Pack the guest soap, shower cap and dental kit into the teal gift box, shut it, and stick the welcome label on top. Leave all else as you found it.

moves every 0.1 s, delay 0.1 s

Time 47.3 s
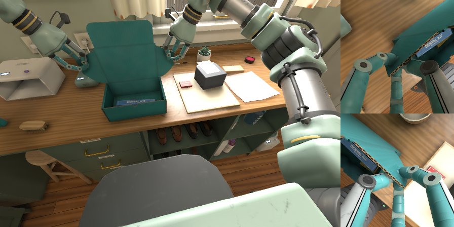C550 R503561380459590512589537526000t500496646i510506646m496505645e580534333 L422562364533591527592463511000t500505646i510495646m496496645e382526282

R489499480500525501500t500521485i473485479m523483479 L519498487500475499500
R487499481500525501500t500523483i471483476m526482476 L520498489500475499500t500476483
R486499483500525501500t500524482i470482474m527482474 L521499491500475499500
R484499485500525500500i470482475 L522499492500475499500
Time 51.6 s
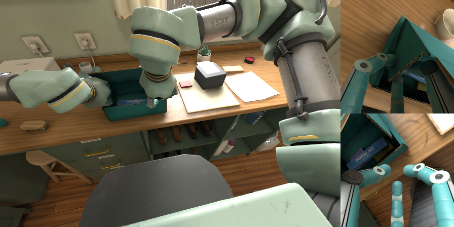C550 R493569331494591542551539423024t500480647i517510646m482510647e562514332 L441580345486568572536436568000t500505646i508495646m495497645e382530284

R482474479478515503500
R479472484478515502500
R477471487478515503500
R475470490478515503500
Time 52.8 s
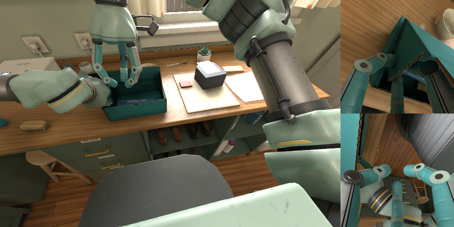C550 R471546322490597476506477403024t500480647i517510646m482510647e543514331 L441580345486568572536436568000t500505646i508495646m495497645e382529284

R499497501
hold
R501499499
hold
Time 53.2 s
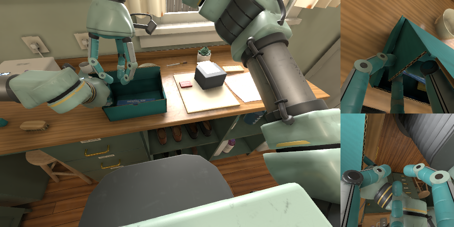C550 R469545323489596473503473404024t500480647i517510646m482510647e541515331 L441580345486568572536436568000t500505646i508495646m495497645e382529284

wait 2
R502499499
R502499500
hold
R502499500
hold
R502499499
hold
Rt500504500i497498500m504498500
R501501500t500505500
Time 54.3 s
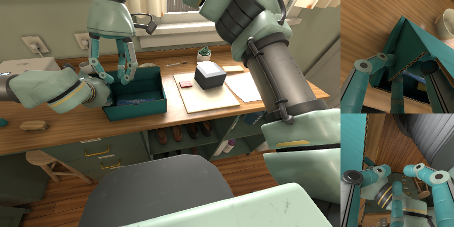C550 R470546323489596473503473404024t500480647i517510646m482510647e541515331 L441580345486568572536436568000t500505646i508495646m495497645e382529284

R501503502t500505500i497498500m505497500
R500506504t500505500i496498500m505497500
R500508505t500505500i497498500m505497500
R500509505t500505500i496498500m505497500
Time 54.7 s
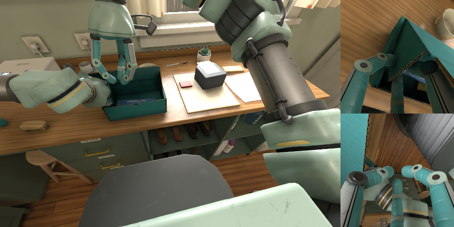C550 R470546324489596473503473404014t500486647i514508646m487507647e541515331 L441580345486568572536436568000t500505646i508495646m495497645e382529284

R500509505t500505500i496497500m505497500
R500508504t500505500m505497500
R501507504t500505500i496497500m505497499
R501506503i496498500m504498499
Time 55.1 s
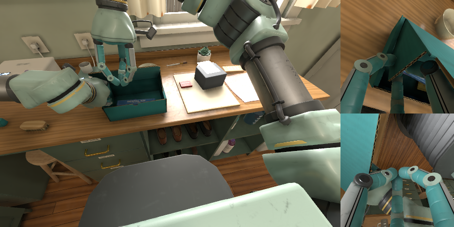C550 R469550325489596473503473404002t500492647i509505646m493504647e541517331 L441580345486568572536436568000t500505646i508495646m495497645e382529284

R501504502i496497500
R501503501t500503498i497498498m504497497
Rt500505498i495496497m507494496
hold
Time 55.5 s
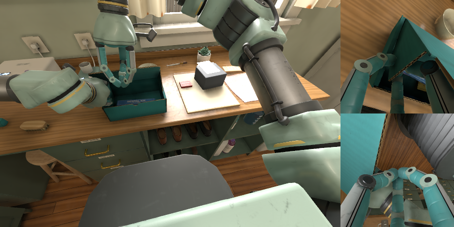C550 R469551326489596473503474404000t500494647i508505648m494505648e541518332 L441580345486568572536436568000t500505646i508495646m495497645e382530284

Rt500505498
hold
Rt500504497i495497497m507495496
Lt500481488i476514482m522513482
Lt500493496i491505495m508505495
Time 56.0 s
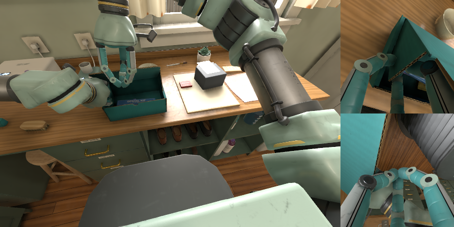C550 R469551326488596474503474404000t500495647i508505647m494505648e541518332 L441580345486568572536436568000t500505646i508495646m495497645e382530284

Rm506495496 Lt500501500i501500500m499500500
Rt500503498 Lt500502500i501499500m498499500
Rm506496496 Lt500503500i501498500m497498500
Lt500503499i502498499m497498499
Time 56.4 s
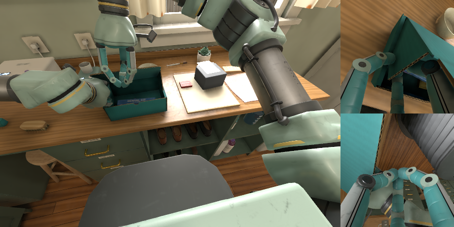C550 R469552327489596474503474404000t500494647i507505647m494505648e541518332 L441581345486569571536437568003t500508647i511494646m493496646e382530284

Lt500511500i508494500m491495501
Li509495500m492495501
Li505497501m493496501
Li500500501
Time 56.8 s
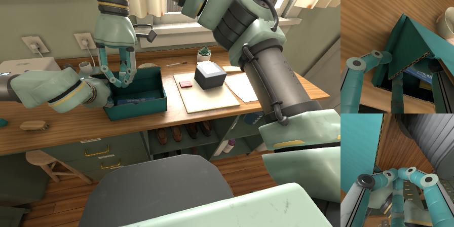C550 R469552326489596474503474404000t500494647i507505647m494505647e541518332 L441581345486569571537437569020t500517646i517490646m486492646e382530284

Rt500503498 L501498498i498501500
Rm505497497 L503496492499500500500
L504494484496500499500
L504490471492500498500
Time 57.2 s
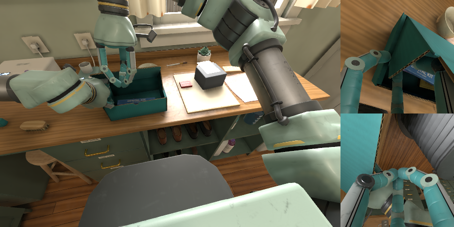C550 R469552326489596474503474404000t500494646i507505647m494505647e541518332 L441580344486570570537438569024t500520646i517490647m483490646e382530284

L501487461488500496500
L489485458487501494500
L474485463487502491500
Rt500503498 L458487477488503488500
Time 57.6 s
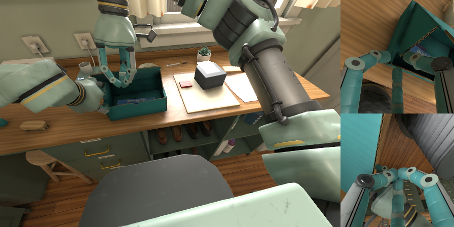C550 R469552326488596474503474404000t500494646i507505647m494505647e541518332 L440577332489578562534444576024t500520646i517490646m483490646e380526280

L451487493490503486500
L455487517491503485500
L465486538492503484500
Rt500503498 L477484557492503484500
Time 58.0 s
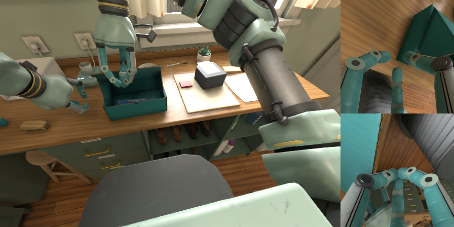C550 R469552327489596474503474404000t500494646i507504647m494505647e542518332 L426574331504585552529449581024t500520646i517490646m483490646e368532262

L485484566492503484500
L496486569492503485500
Rm505498497 L507489567493503485500
L523493563493502485500
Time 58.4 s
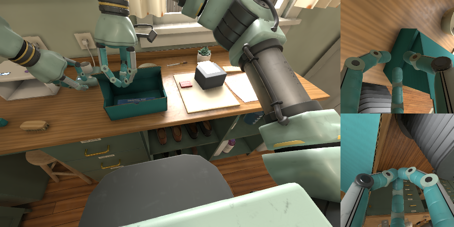C550 R469552327489596473503474404000t500494646i507504647m494505647e542518332 L422569351521588543523453585024t500520646i517490646m483490646e370534267

L536497558493502484500
L548501552493502484500
L555504546493503484500
L561507539492503485500
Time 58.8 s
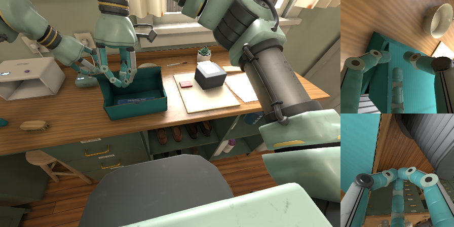C550 R469552326489596474503474404000t500494646i507504647m494505647e542518332 L433569369537586535517457588024t500520646i517490646m483490646e381535284

L565510533492503485500
L566511528493502485500
L562512525493502486500
L551509519495502488500
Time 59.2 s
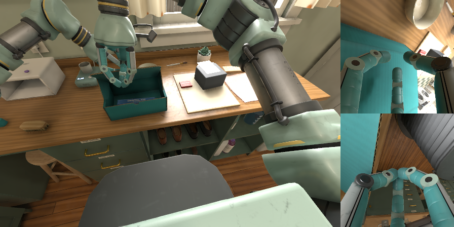C550 R469552326489596474503474404000t500494646i507504647m494505647e541518332 L453572380552581525514462592024t500520646i517490646m483490646e397539299

L538506514496501491500
L523503507
hold
hold
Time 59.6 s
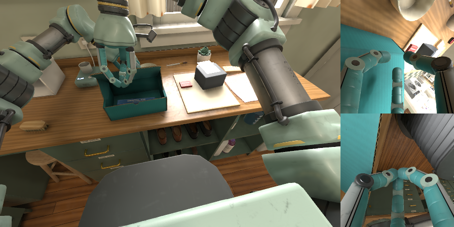C550 R469552326489596473503474404000t500494646i507504647m494505647e541518331 L465574385560577521511466593024t500520646i517490646m483490646e408542306

hold
hold
L501499498t500505500i504498500m496498500
Lt500513500i511494500m489493500
L501500497t500520500i518490500m482490500
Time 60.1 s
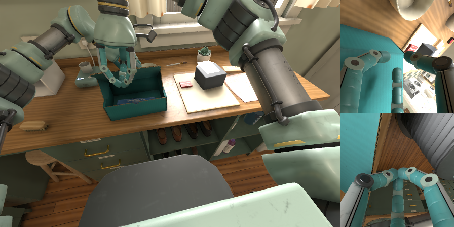C550 R469552326489596473503474404000t500493646i507504647m494505647e541518332 L466574385560577521511465593029t500523646i519489646m481489646e408543306

L501500497t500524500i522487500m478487500
L502501496t500526500i524486500m476486500
L503501495t500523500i521488500m479488500
L504502493
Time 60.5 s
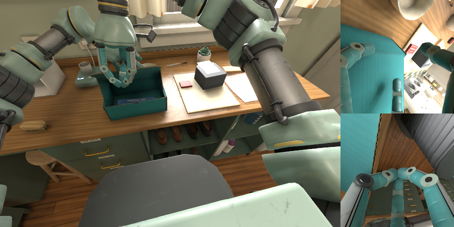C550 R469552326489596473503474404000t500493646i507504647m494505647e541518332 L466575384560577521511465593088t500553647i545474647m455474647e408543306

L504503492
L504503492
L503502493
L503501494
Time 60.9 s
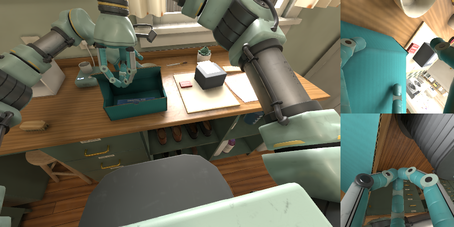C550 R469552326489596473503474404000t500493646i507504647m494505647e541518332 L467576382560577522511465593109t500563647i554471647m446469647e406544305

Li500496500
Li500495500
Li500494500
Li500493500
Li500492500
R501500499502500501500
R501502499506501502500 Li500491499
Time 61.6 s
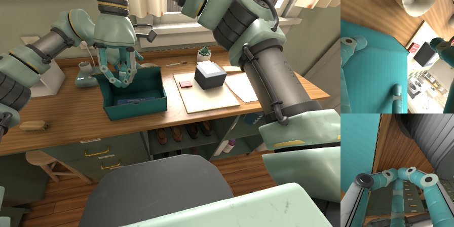C550 R469552326489596473503474404000t500494646i507504647m494505647e541518332 L467576382560577522512465593109t500563647i555473647m446469647e405544304

R501505498512502503500 Li500490499
R500508498517503503500e507505503 L502501497499500500500i500489499
R500510498520503504500 Li500489499
R500512498520503504500 L503501496499500500500i500488499
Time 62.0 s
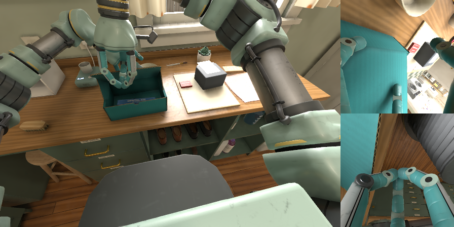C550 R469553326486598484502484401000t500494646i507504647m494505647e543518332 L467576382560577522512464593109t500563647i555472647m446469647e405544304

R500516498519503504500t500502499 L503501496500500500500
R499519498517503504500 Li501487499
R500524497514503503500 L502501496500500500500i500487499
R500528496510502503500 L503501496499500501500
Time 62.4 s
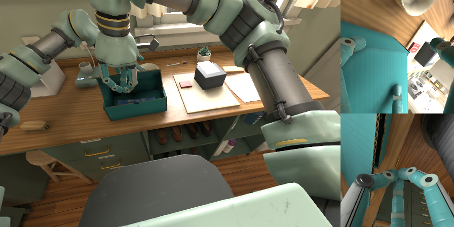C550 R468557326482598506499506400000t500495646i507505647m494506647e545520333 L467576382560577522513463592109t500563647i555471647m446469647e405544305

R500532496506501502500t500501499 L502502496499500501500i499486499
R500534496503501501500
R500535498t500500499 L502502497499500500500i498485499
R500534499 Li498485498m500498500
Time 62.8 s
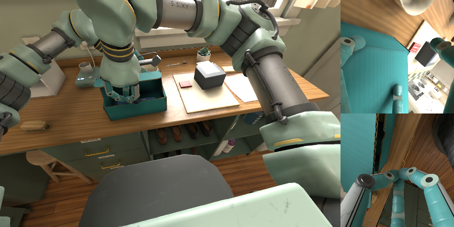C550 R468565325479596517496517402000t500496645i507506647m494506647e546524335 L467576382559578523515462591109t500563647i556471647m446470647e405544305

R500534500t500500499 L503502496499500501500i498485498m500497500
R499533502499500500500 L503502495500501502500i498485498
R499532505501500500500 L503502494m501497500
R499531509502500500500 L503502494501501502500m501497500
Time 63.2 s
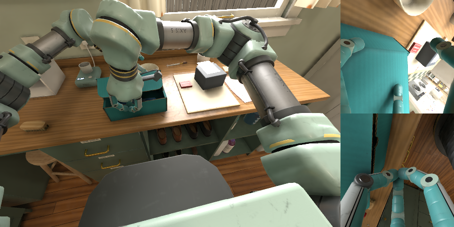C550 R469576324479596518496517402000t500494645i507505647m494505647e546531336 L467576381558578522516462591110t500563647i554467646m444470647e405544304

R498528512502500501500 L503502494501501503500
R498525513 L504503494502502503500i500491499m502497500
R498520513501500501500 L504503495502502503500
R499515511 L503503495502502503500
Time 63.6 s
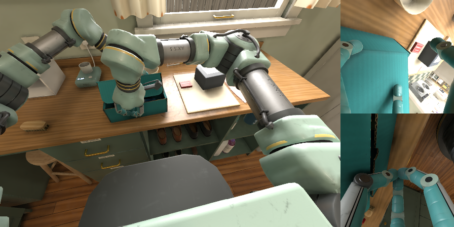C550 R468586328478596520496519402000t500493645i507505647m494505647e547538337 L468576381556579523519460590111t500563647i553464646m444469647e405543304

R500510508t500502499 Li500493499
Li500494499
Lm502496500
L502502497i500495500
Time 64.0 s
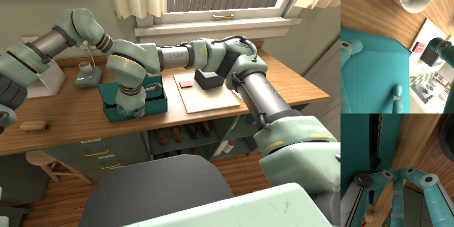C550 R467590331478595521496520402000t500493645i507504647m494505647e547541337 L468577380555580524522459588111t500563647i554464646m445470646e404543304

Li500496500m503496500
Lm503495500
R500499500 Li500497500
R500501501 L502502497500500501500i500498500
R500503502 L502503496502501503500i500499500
R500505502t500503499 L503503495503502504500i500499500m502494500
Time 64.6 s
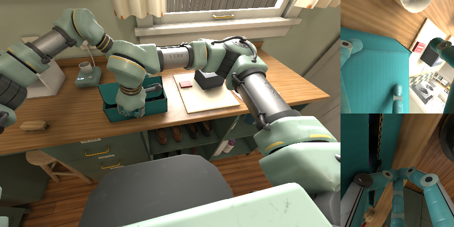C550 R467590331478595521495520402000t500493645i507504647m494505647e547541337 L468577380554580524522459589111t500563647i555465646m446470646e404543304

R500506501 L503504495505503506500i500499500
R500505500 L504505494505503507500i500500501
R501503498 L504505494506504508500m502492500
R501500496 L504505494507504508500
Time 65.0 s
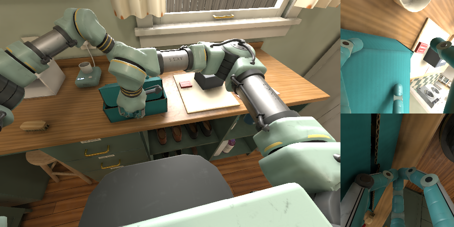C550 R467593331478595521495520402000t500494646i507505647m494505647e547543338 L469577379551582526526456586110t500563647i555466647m446471646e404542304

R502498494 L504506494507504509500i499500500m502491500
R502497491 L504506494508503509500
R503496486 L504506494507503509500i498501500m501490500
R504494481 L504505494508503508500
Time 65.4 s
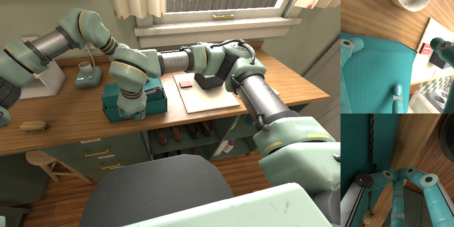C550 R468593330478595521495520402000t500494646i507505647m494505647e547543337 L470578378545584531533453582110t500563647i555467647m446469647e403541303

R505491477 L504504494508503508500
R506487475 L503504495508502509500i499501500
R506486476 L503503495508502509500m500496500
R505485479 L503504496507501509500
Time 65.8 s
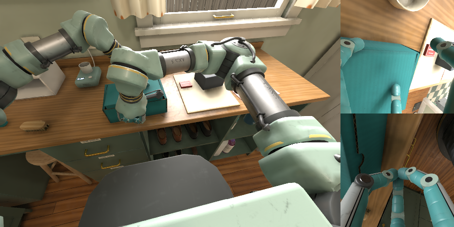C550 R469590323478595521495520402000t500494646i507505647m494505647e546541337 L471580376538585536539449577110t500563647i554468647m447466647e402540302

R504487484 L503504496507501508500i500500499m500497500
R502489489i495497498 L502504496506501507500
R502492493 L502503497505501506500i501500500m499497499
R501494496 Lm499497499
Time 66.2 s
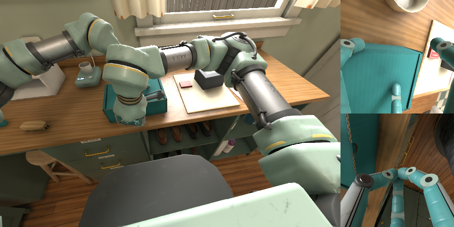C550 R470587318478595521496520402000t500494646i507505647m494505647e545538337 L471580376532585542544447573110t500563647i554468646m447467647e402538302

Ri495497497 L501504499502500503500m499497499
R501498499 Lm499496500
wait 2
R504498501500498500500t500502499m505498498 L501500500t500496500i497502500m505501501
R509496504500494500500t500493501i503502500m496503500e511504501 L501496500t500495500i496502500m506503501
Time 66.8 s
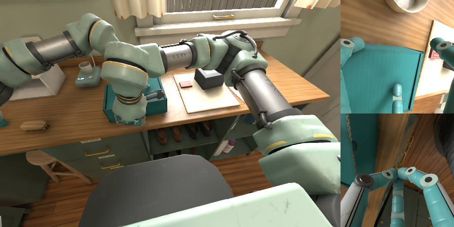C550 R470586318478595520496520402000t500494646i507504647m494505647e545537337 L471580376531585543545447572110t500563647i555468647m446469646e402537302

R516492508500488500500t500477502i518511501m480512502 L500489499i496502500
R523490512500483499500t500469500i527516500m471517500 L499482498501499500500t500497500i496502500
R528487514500479499500t500471499i525514500m474515500 L496478494500498499500i496502500m504502500
R530486515499476499500 L491480491498496497500t500498500i496502500m504502500
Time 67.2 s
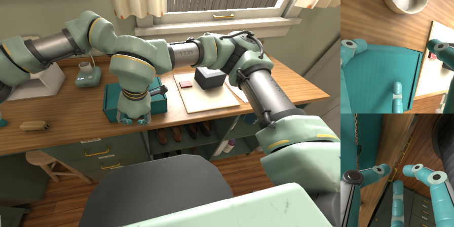C550 R474584320476595518506520402036t500473648i521513647m479514648e551538337 L471579375530585543545447572100t500558647i551471647m451472647e402536302

R531485516499475500500t500493499m493503499 L485484487496494496500t500498500i496503500m504502500
R531486517499475500500t500499500 L482488484495493495500t500497500i496503500m504503500
R531486517500475500500 L480490483494492495500t500496500i496503500m504503500
R531486517500475499500m500499500 L479491482494492494500i496502500m504503500
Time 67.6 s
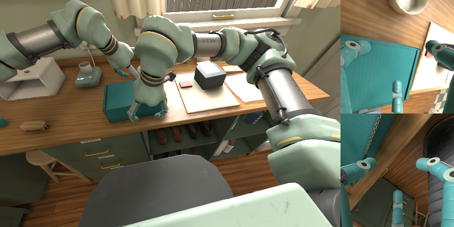C550 R483580325473596511531519407069t500457646i536521647m463523647e565537337 L467573372531585542539448576091t500556647i546474647m456474647e398533299

R531485517500475499500 L479491482494492494500t500497500i495502500m504502500
R531486517500475499500 L479492482494492494500t500496500i496502500m504502500
R531486517499475499500t500501501 L480493483494492494500t500495500i496502500m504502500
R530487518499474499500m500499500 L481495483494491494500t500495500i496503500m504502500
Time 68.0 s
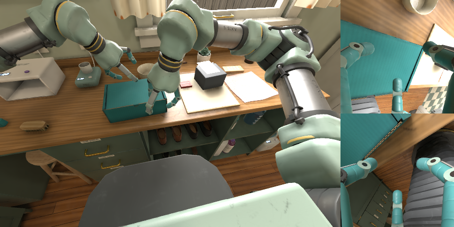C550 R493576330472596503556518419069t500457646i536521647m463522647e577535334 L460571367533586540529451582081t500551647i541476647m460477647e392533294

R530488520499474499500t500501500 L482498485494492494500t500495500i496503500m504503500
R529490521500474500500 L483501485494492494500t500495500i496503500m505503500
R529491523500475500500 L484503486494492494500t500495500i495502500m505503500
R528492523500475500500 L484503486494492494500t500495500i495502500m505502500
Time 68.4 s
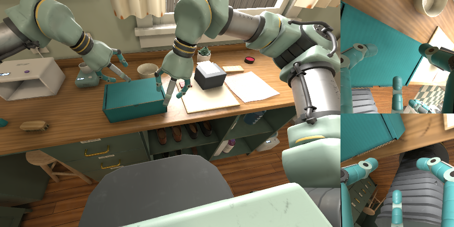C550 R502572336473596494576517438068t500458647i536521647m463521647e586532331 L454570362535586537518455587069t500545647i537479647m465480647e387534290

R528492523500475499500 L484503486494491494500t500495500i495502500m505503500
R528492523500475499500 L484503486494492494500t500495500i496503500m505503500
R528492523500475499500 L484503487494492495500t500495500i496503500m505503500e488503487
R528492524500474499500 L484503487494492495500t500495500i496503500m505503500
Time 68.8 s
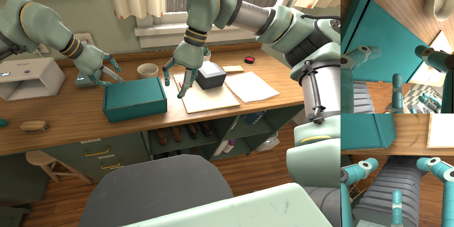C550 R511570344476596487590517461068t500458647i536521647m463521647e590529329 L449571358537586535506460591056t500539647i531482647m471483647e382537285

R528492524500474499500 L485503487494492495500t500495500i495502500m505503500
R528492524500474499500 L486502487495492495500t500495500i495502500m505503500
R528492523500475499500 L489502489496494495500t500495500i495503500m505503500
R528491523500475499500 L491501492497495496500t500495500i496503500m505503500
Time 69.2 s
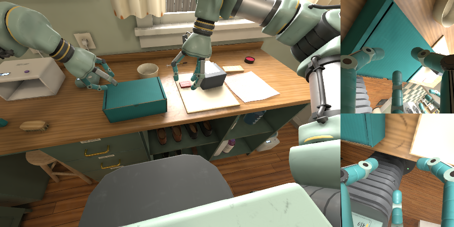C550 R521568352482596480598516487068t500458647i536521647m463521647e590525328 L444573354539586533496466594044t500532647i526485647m477487647e378537281

R528491523500475500500 Lt500495500i496503500m505503500
R527492523500474499500 Lt500495500i495503500m505503500
R527494522500474499500 Lt500495500i495503500m505503500
R528495522500474499500 Lt500495500i495503500m505503500
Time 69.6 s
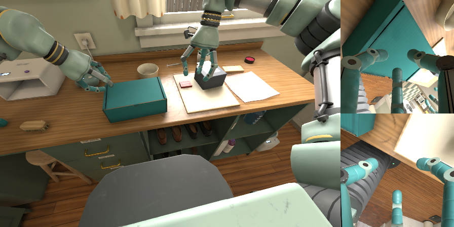C550 R530566359488596476598515514068t500458647i536521647m463521647e588520327 L442573352541585532491469595031t500526647i521488647m482490647e376539279

R529497521500475499500 Lt500495500i495503500m505503500
R530499520500475500500 Lt500495500i495503500m505503500
R531502519500475499500 Lt500495500i495503500m505503500
R531503518500474499500 Lt500495500i495503500m506503500
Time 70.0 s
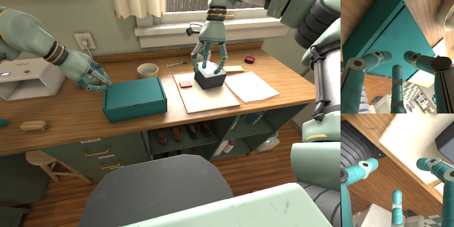C550 R539565367496596473590515541068t500458647i536521647m463521647e584515327 L442573352541585532491469595018t500519647i515491647m488493647e376539278

R530504518500475499500 Lt500495500i495503500m506503500
R528504516500476499500 Lt500495500i495503500m506503499
R523503513500481500500 Lt500495500i495503500m504502499
R517502509500486500500 Lt500495500i494503499
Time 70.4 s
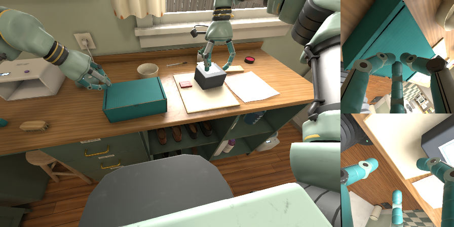C550 R549566373504596473576515564068t500458647i536521647m463521647e581513327 L442573352541585532491469595004t500513647i510495647m494497647e376539278

R510500505500492500500 Lt500495500
Lt500494500
Lt500497498i495503497m505503497
Lt500495497i492504496m507504496
